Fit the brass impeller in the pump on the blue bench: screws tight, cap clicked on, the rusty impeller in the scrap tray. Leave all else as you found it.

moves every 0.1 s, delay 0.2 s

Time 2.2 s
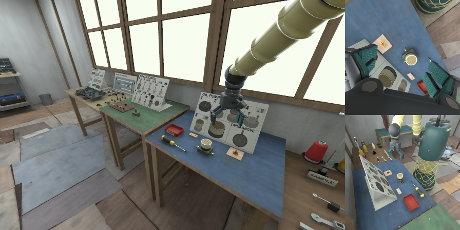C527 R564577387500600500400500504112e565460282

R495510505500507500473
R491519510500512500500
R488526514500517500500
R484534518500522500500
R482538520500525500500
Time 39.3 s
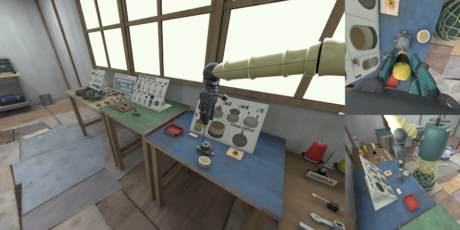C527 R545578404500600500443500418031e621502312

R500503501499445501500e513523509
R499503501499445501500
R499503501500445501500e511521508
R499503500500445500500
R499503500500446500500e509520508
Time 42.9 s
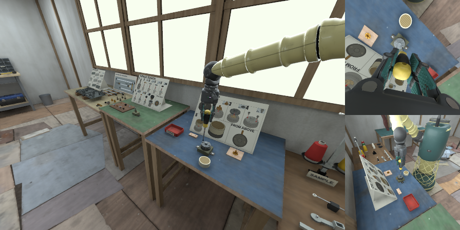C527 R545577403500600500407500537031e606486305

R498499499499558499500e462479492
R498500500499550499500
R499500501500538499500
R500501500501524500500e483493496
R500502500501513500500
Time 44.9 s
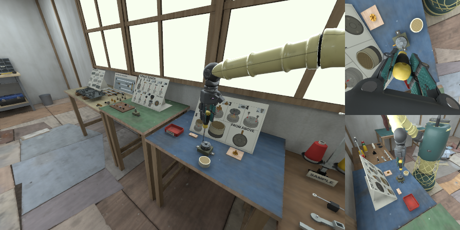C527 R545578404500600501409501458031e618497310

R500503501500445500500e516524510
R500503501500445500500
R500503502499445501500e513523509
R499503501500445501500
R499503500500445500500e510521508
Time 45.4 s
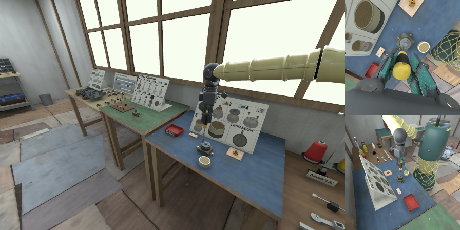C527 R545578404500600500489500401031e625509314

R499503500500445500500
R499503500499446500500e508520508
R499503500499447500500
R499503500499447500500e507518507
R500503499499450500500
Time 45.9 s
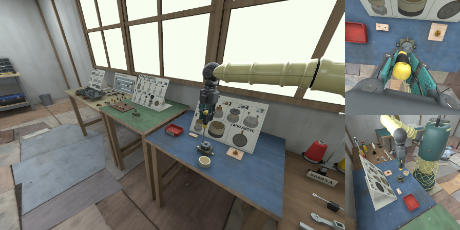C527 R545578405500600501572500431031e628516317

R500503499499467500500
R500503500499487500500
R500503500
hold
hold
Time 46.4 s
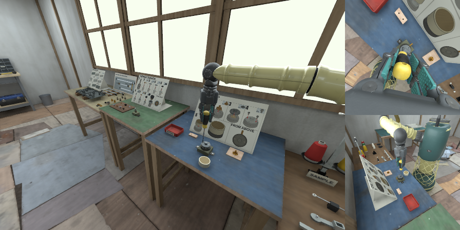C527 R544578405499600501600501492031e631522320

R500499500
R500496501500502500500
R500494501500520500500e497495499
R500495500500541499500e495488496
R500498500500551499500e494485495
R501499500500553500500
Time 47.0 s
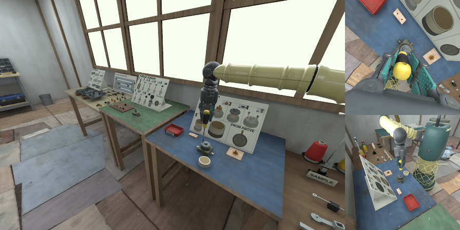C527 R544577405499600500598501480031e630520319

R501499499500554500500e494484493
R501499499500554500500
R501499499500553500500e492483493
R501499499500553499500
R500499499500553499500e490481493
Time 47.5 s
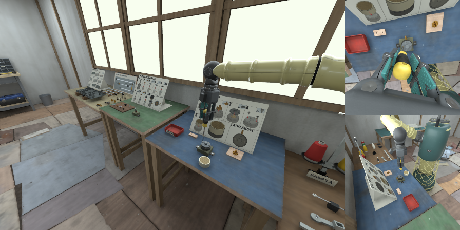C527 R545577405500600500526500404031e626510315

R500499498500554500500
R500499498500554500500e488481491
R500499498500554500500
R500499498500555500500e484478491
R499499498500556500500
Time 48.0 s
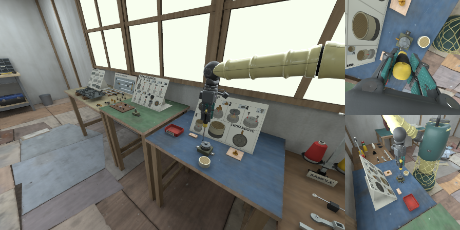C527 R546577404500600500440500420031e621501311

R499500498500556500500e479477491
R498499498499556500500
R498499499499556500500e474478491
R498499499500557499500
R499499499500558499500e468477490
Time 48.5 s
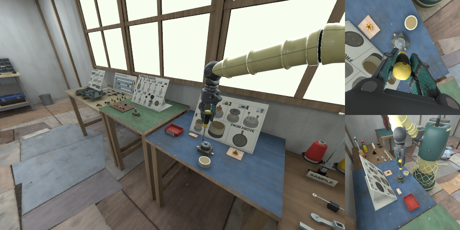C527 R545577403499600500401499514031e610489306

R498499499500558499500
R499499500500558500500e463479492
R498499500500551500500
R499500500500539500500e472487495
R500501500500526499500
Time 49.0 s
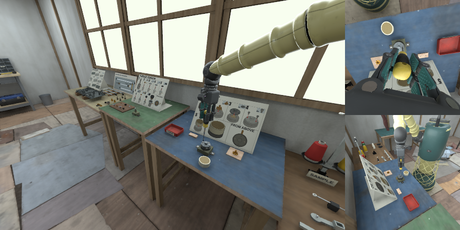C527 R545577403500600500467500594031e592476301

R500503501500514499500
R499504500500506500500
R500505500
R500506500500485500500e515507504
R501506499500462500500e533515507
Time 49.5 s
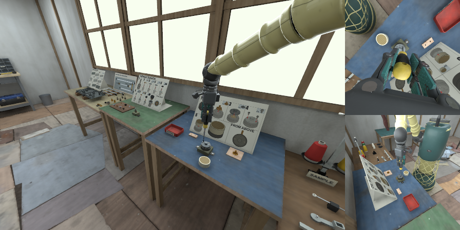C527 R544578403500600500511500599031e582472299

R502506499500447501500e543520509
R503506500499442502500e544524511
R502506500499442501500e542526512
R501506500499442501500e539527512
R502506500499442501500e535528512
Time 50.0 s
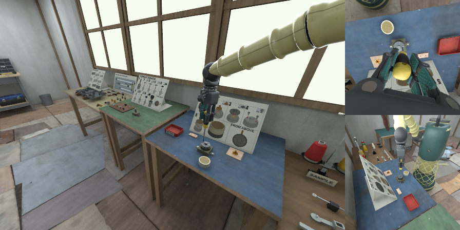C527 R545578403501600501446499584031e596479302

R502506501499442501500e532529512
R502506501499442501500e529529513
R501506501499442501500e526528513
R501506501499442501500e523528513
R501506502499443500500e520527512
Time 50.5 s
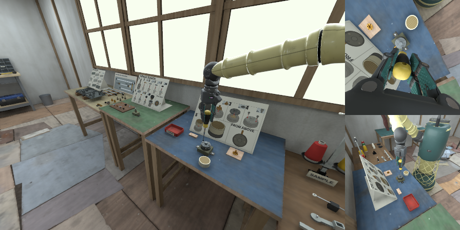C527 R546577404501600501400501492031e613491307

R500506502498444500500e518527512
R500506502499445500500e515525511
R500506501499445501500e514524510
R500506501499444501500e513523510
R499506501499444500500e511523510
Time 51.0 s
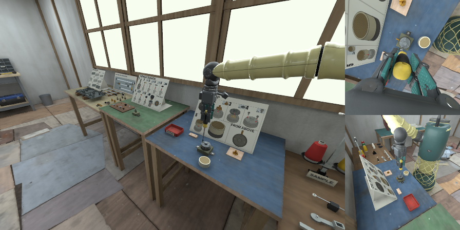C527 R546577404501600501457501410031e622504312

R499506501499445500500e510523510
R499506500499445500500e508521509
R500506500499446500500e507519508
R500505500499447500500e507518508
R499503500499447500500e505517508
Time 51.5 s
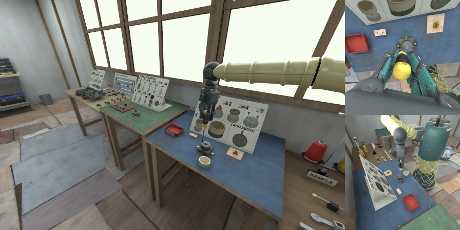C527 R545577405500600501555501417031e628514317

R499501500499448499500
R499500500500465499500
R500500500500486499500
R500499500500497500500
hold
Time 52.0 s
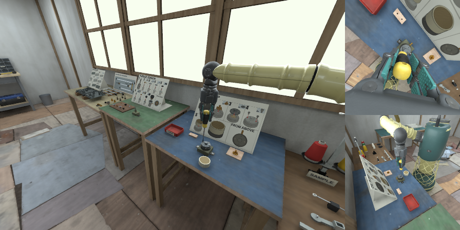C527 R544577405500600500599500490031e630521319

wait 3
R499499500
hold
hold
R499498500
R499497500500504500500e500501501
R500496500500523500500e499496499
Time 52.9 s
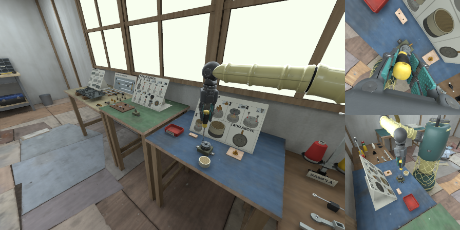C527 R544577405500600500600500492031e630521320

R501495500500542500500e496488495
R501495500500551500500e494483493
R500497499500553500500e494483493
R501498498500553500500
R502498497500553500500e494482491
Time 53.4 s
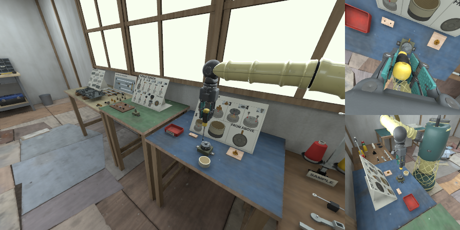C527 R544575405500600500569500427031e628515317

R502497495499554500500
R502498493499554499500e494481489
R501499493500553499500e494481489
R501499492500553500500e493480488
R502499492500554500500e492479487
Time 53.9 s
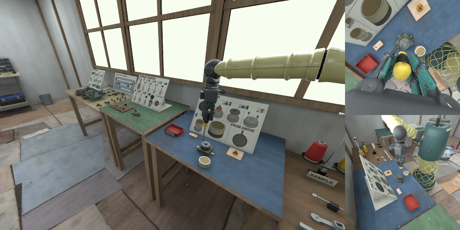C527 R546575403500600500484500401031e625507313

R503499492500554500500e490479486
R503499493499553500500e488478486
R503499494499554500500e486477486
R504499494500556499500e483476486
R504499495500557499500e480475486
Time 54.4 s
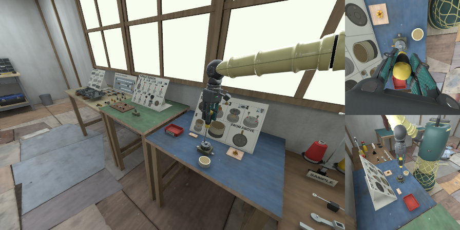C527 R547575399499600500408499462031e620495305

R505499496500558500500e477475486
R505499498499558500500e474475487
R505499499499558500500e470476488
R505500500500559499500e466476488
R504501499500559499500e463477490
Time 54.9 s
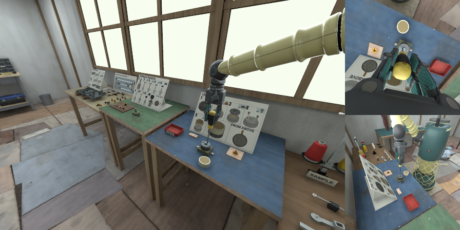C527 R550575397499600500431500573031e606479297

R503501500500559499500e459478492
R502502501500559499500
R501502501500559499500e453483494
R500502501500558500500
R500501501500540500500
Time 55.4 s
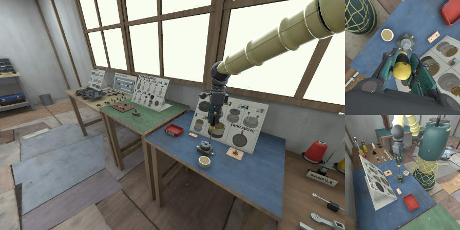C527 R552577397500600500536500593031e583468292

R500500501500517499500
hold
hold
R499501499
R498502500
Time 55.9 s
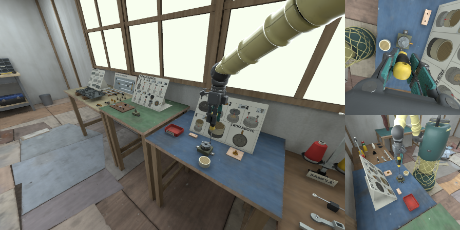C527 R552577398500600500568500574031e573466291

R499503500
R499504500
R500505500
R500504500
R500503500
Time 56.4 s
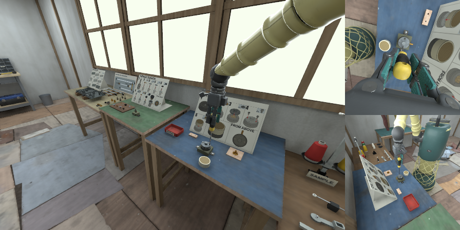C527 R552579398500600500567500574031e572466292

R499503500
Re505503502
hold
hold
hold
R500503499500475501500
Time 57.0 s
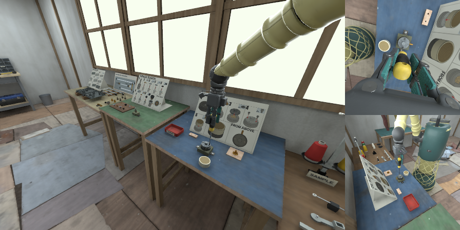C527 R552579398501600500567499574031e573467293

R500503498500450501500
R502503498499441502500e554517507
R503503499499440502500e557522509
R502503499499441501500e552524510
R501503499500441501500
